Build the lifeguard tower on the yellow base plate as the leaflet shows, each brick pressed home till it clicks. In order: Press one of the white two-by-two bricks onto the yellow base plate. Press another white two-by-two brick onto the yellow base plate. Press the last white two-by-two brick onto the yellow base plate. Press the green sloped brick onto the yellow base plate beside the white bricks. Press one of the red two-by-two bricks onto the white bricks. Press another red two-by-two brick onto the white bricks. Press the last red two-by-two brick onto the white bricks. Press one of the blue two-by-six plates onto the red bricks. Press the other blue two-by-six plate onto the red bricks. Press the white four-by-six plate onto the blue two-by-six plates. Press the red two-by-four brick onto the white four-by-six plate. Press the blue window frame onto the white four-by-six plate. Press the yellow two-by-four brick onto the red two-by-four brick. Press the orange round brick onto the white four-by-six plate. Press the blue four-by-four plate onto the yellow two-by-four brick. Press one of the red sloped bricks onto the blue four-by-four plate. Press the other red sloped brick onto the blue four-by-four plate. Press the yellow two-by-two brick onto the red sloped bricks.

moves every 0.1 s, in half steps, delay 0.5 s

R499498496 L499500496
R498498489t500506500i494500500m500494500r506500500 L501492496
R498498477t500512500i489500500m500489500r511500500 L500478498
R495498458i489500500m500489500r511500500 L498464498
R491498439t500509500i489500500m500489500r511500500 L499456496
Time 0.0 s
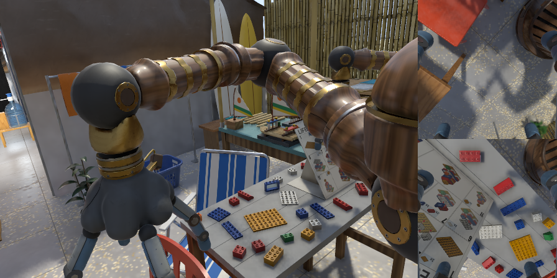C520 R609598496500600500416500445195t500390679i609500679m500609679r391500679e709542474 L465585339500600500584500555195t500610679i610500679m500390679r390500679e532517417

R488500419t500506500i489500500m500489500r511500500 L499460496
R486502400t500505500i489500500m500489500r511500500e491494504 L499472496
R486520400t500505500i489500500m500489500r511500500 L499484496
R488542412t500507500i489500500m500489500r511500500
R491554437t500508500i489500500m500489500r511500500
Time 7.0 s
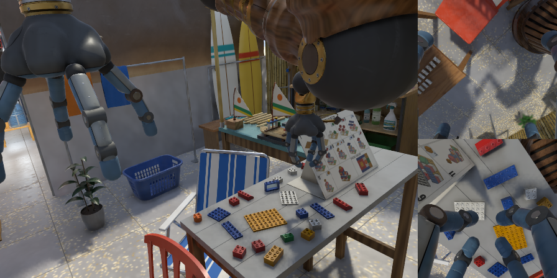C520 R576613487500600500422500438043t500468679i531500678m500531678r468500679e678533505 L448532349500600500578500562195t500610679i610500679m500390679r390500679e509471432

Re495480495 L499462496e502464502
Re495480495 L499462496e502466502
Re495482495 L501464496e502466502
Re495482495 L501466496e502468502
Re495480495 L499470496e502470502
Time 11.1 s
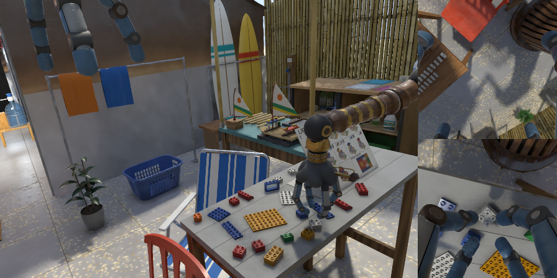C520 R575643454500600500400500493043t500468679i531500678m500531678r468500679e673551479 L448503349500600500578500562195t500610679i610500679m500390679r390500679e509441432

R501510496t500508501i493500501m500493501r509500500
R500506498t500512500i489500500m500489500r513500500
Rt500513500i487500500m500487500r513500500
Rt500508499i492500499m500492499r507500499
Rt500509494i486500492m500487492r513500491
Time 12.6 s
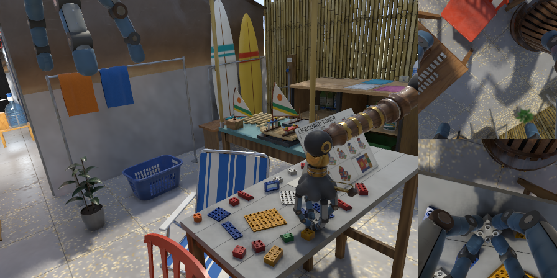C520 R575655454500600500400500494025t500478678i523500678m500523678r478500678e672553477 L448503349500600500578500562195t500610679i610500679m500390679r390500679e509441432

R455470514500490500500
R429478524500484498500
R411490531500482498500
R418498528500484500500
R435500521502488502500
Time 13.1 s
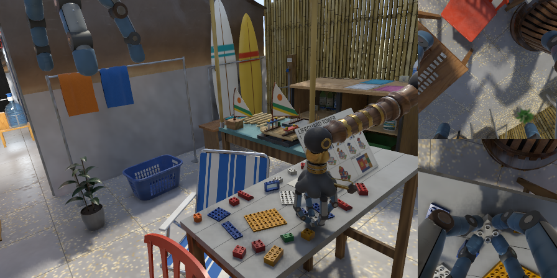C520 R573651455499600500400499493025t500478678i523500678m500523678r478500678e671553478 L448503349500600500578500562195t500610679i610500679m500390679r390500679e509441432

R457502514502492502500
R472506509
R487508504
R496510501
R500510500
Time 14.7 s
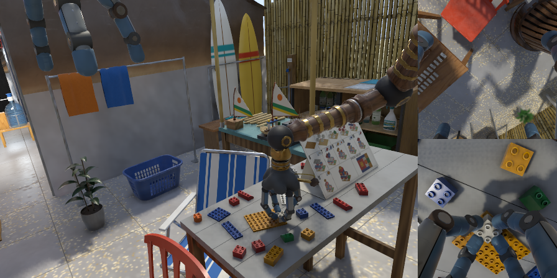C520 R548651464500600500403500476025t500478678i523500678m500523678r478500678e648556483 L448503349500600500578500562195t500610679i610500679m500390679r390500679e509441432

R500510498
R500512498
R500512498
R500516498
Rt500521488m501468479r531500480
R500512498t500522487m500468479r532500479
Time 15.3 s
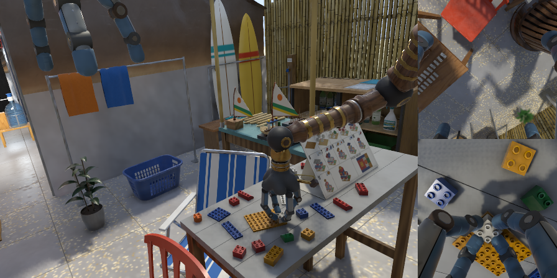C520 R549653464500600500403500477025t500478678i523500678m500523678r478500678e648556483 L448503349500600500578500562195t500610679i610500679m500390679r390500679e509441432

hold
hold
R500504498
R500498498t500517490i475500485m500475485r525500485
R500496498t500506497i491500496m500491496r509500496
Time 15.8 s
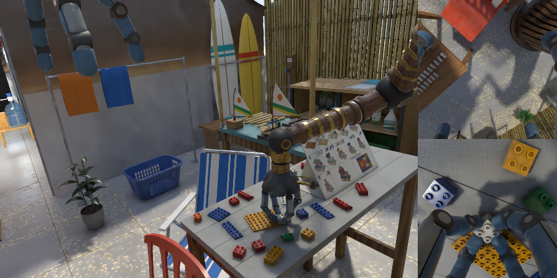C520 R549654464500600500403500477024t500478678i523500678m500522678r478500678e648556482 L448503349500600500578500562195t500610679i610500679m500390679r390500679e509441432

R500494498t500499500i501500500m500501500r499500500
Rt500499500
R501494496t500499499i501500499m500501499r499500499
R500490498t500498499i501500499m500501499r499500499
R500484498t500495500i504500500m500504500r495500500
R500478500t500494500i505500500m500505500r494500500
R501472506500504500500t500496501
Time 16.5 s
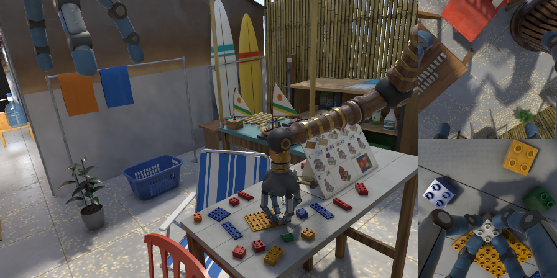C520 R549653465500600500403500477028t500476679i524500679m500524679r477500679e648556483 L448503350500600500578500562195t500610679i610500679m500390679r390500679e509441432

R506470532500512500500t500497500i504500500m500504500r496500500
R511474563500522500500t500499501
R514484592500536500500
R517492609500548500500r499500501
R517494617500554500500
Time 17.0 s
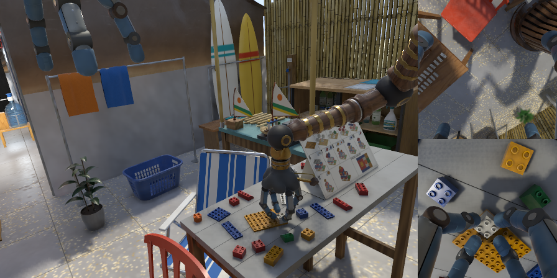C520 R548649465500600500403500478038t500471678i529500678m500528678r472500678e649555484 L448503349500600500578500562195t500610679i610500679m500390679r390500679e509441432

R515494619500558500500
R513492618502560500500e489500502
R511490616502560498500e482496507
R516490615502558498500e480496509
R523496610502554500500e482494511
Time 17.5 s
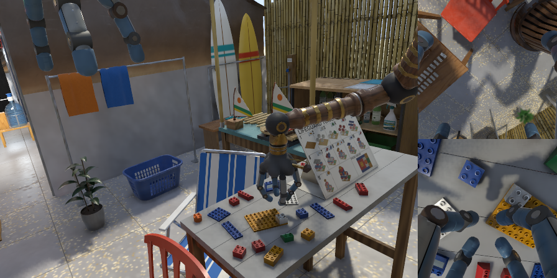C520 R552645488500600499400500510043t500469679i532500678m500531678r468500679e654554483 L448503349500600500578500562195t500610679i610500679m500390679r390500679e509441432

R531502597504546501500
R537508578504534501500
R531512552504522501500
R520512534504514501500
R509512516
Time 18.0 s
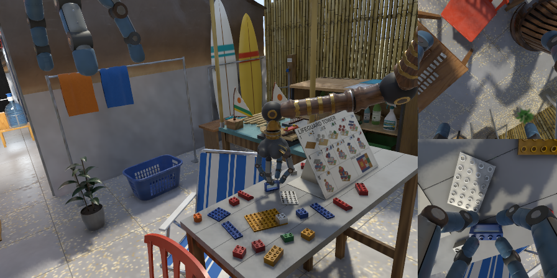C520 R555643521500600499421501562043t500469679i532500678m500531678r468500679e651553485 L448503350500600500578500562195t500610679i610500679m500390679r390500679e509441432

R504512503502502498500
R500510498
R498506498
R498502498
hold
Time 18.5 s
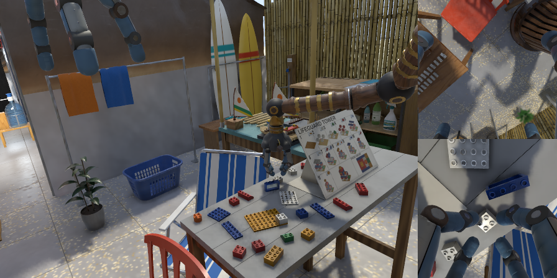C520 R563646538500600500439500580043t500469679i532500678m500531678r468500679e650553485 L448503350500600500578500562195t500610679i610500679m500390679r390500679e509441432

hold
R503512496
R503526496500502500500e487502502
R501524496e486500501
R500516500t500503500i498500501m500498501r504500500
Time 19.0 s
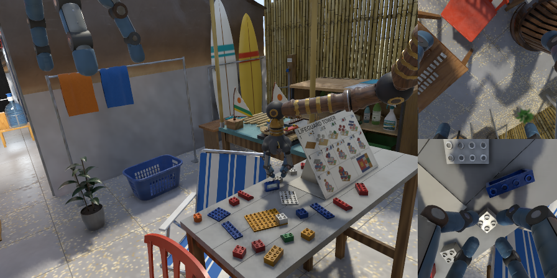C520 R563649538500600500440500580043t500469679i532500678m500531678r468500679e649554484 L448503350500600500578500562195t500610679i610500679m500390679r390500679e509441432

R500510498t500509500i493500501m500493501r509500500
R501506496t500513499i489500500m500489500r513500499
Rt500513500i487500500m500487500r513500500
Rt500503499i487500499
Rt500508495i487500493m500486492r512500493
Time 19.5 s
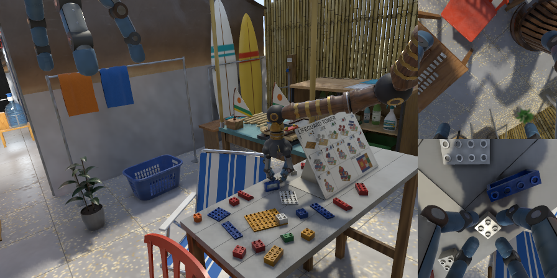C520 R563653538500600500440500580043t500469679i532500678m500531678r468500679e648555484 L448503350500600500578500562195t500610679i610500679m500390679r390500679e509440432

Rt500517488i475500483m500473482r525500483
Rt500524484i466501474m500465474r534501474
Ri467501476m501466476r533501476
Rt500522486i468500478m501467478r532501478
hold
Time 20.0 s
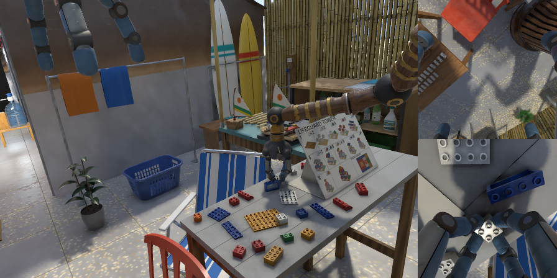C520 R563654538500600500440500580027t500478680i524500682m500525682r477500682e648555484 L448503349500600500578500562195t500610679i610500679m500390679r390500679e509441432

hold
R500484498
R499468496500496500500
R492452488500488500500
R482442474500476500500
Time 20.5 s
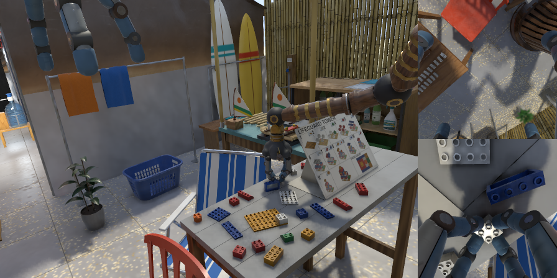C520 R563655538500600500440500580025t500480678i523500679m500524679r479500679e648555484 L448503350500600500578500562195t500610679i610500679m500390679r390500679e509441432

R463444446500462500500e501480518
R448460419498452500500e491484519
R455488402498444500500e488496508
R468510397500442500500e494502499
R477516394500440500500
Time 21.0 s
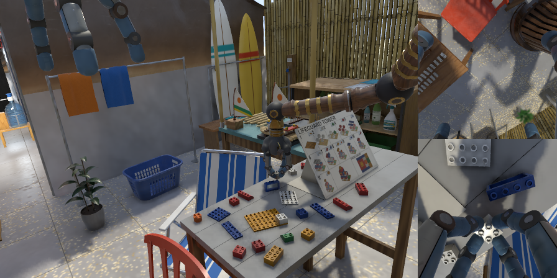C520 R561646536500600501433499574025t500480678i523500679m500524679r479500679e651553485 L448503350500600500578500562195t500610679i610500679m500390679r390500679e509441432

R479514392498440500500
R480508389498442500500
R477504390498444500500
R479508405498456500500e476496510
R484512422498468500500e475500506
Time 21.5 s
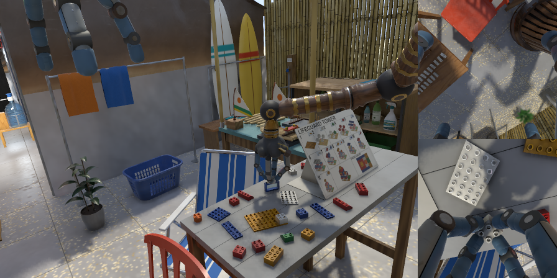C520 R551643511500600501405499530025t500480678i523500679m500524679r479500679e651552486 L448503349500600500578500562195t500610679i610500679m500390679r390500679e509441432

R489518447498478500500
R494520468498486500500
R499518486
R501514496500498500500
R500510498
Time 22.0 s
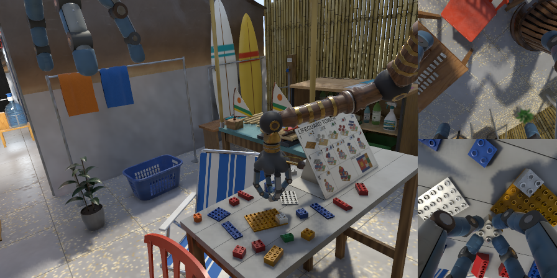C520 R546646484500600501401500484025t500480678i523500679m500524679r479500679e648552487 L448503349500600500578500562195t500610679i610500679m500390679r390500679e509441432

R500506498
hold
R500500498
hold
hold
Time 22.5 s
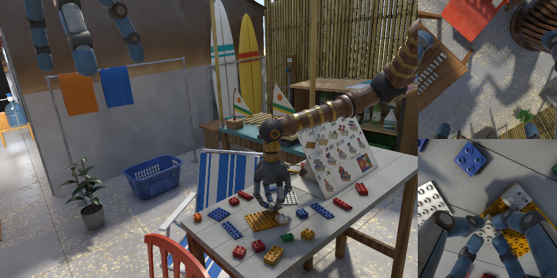C520 R545651480500600500403500477025t500480678i523500679m500524679r479500679e645553486 L448503349500600500578500562195t500610679i610500679m500390679r390500679e509441432

R504500499502500498500
R506500501
R504504499502502498500
R502508498
R500510498
R500510498t500521488i468501479m500466478r532500478
R500514498
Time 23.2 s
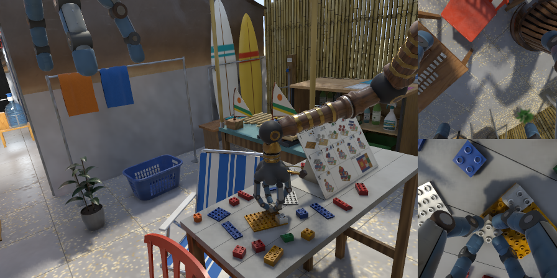C520 R545652480501600501403501477025t500480678i523500679m500524679r479500679e645553486 L448503349500600500578500562195t500610679i610500679m500390679r390500679e509441432

R500518498
hold
Rt500522486m500467478
hold
hold
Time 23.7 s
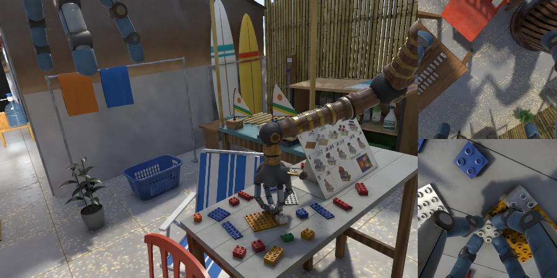C520 R546653480501600501402501478024t500480678i523500678m500524679r479500678e645554485 L448503349500600500578500562195t500610679i610500679m500390679r390500679e509441432

R500504498
R500498498t500517490i475500485m500474485r525500485
R500496498t500506497i491500496m500491496r509500496
R500494498t500499500i501500500m501500500r499500500
Rt500499500m500501500
R502494498t500498499i501500499m500501499r499500499
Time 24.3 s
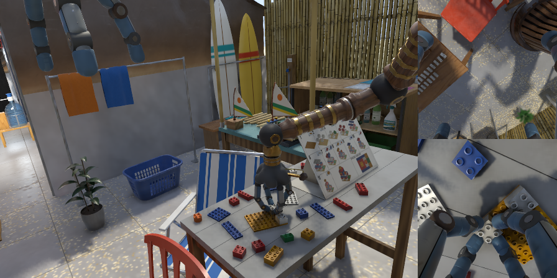C520 R546654480501600501402502478024t500479678i523500678m500524678r479500678e645554485 L448503349500600500578500562195t500610679i610500679m500390679r390500679e509441432

R502490498t500498499i501500499m500501499r499500499
R500484498t500495499i504500499m500504499r494500499
R500476498500500502500t500494501i505500500m500505500r493500500
R503470505499502504500r495500500
R508470532500512502500t500496501i503500501r496500501
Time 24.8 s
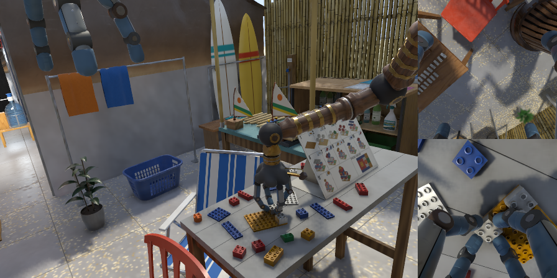C520 R545653480501600501402502478029t500477678i526500679m500526679r476500679e645554485 L448503349500600500578500562195t500610679i610500679m500390679r390500679e509441432

R515472562500522500500
R522478593500532500500e514486511
R523484610500542500500e510486510
R519482617500548500500
R515478617500552500500
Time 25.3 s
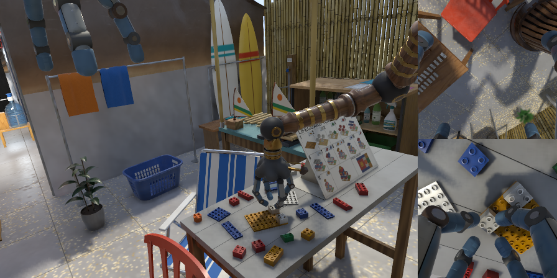C520 R546647483500600501402500482041t500470678i530500679m500531679r470500678e648552486 L448503349500600500578500562195t500610679i610500679m500390679r390500679e509441432

R513474616500556500500
R516474613502558500500
R533482608502558500500e490488512
R555492601502560500500e502490509
R572502595502562500500e512498500
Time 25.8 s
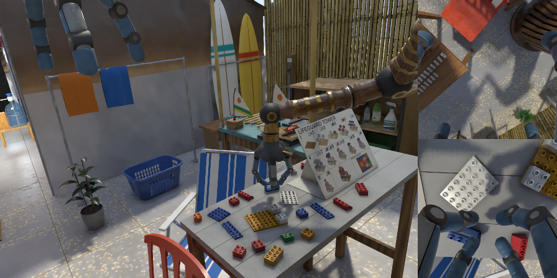C520 R551641513500600500403500523043t500469678i531500679m500531679r469500679e650549488 L448503350500600500578500562195t500610679i610500679m500390679r390500679e509441432

R582508586502562500500e515502497
R587512581502560500500e515502495
R592512576502560498500e513500496
R595512570502558498500e513498496
R600512567504556501500e514496499
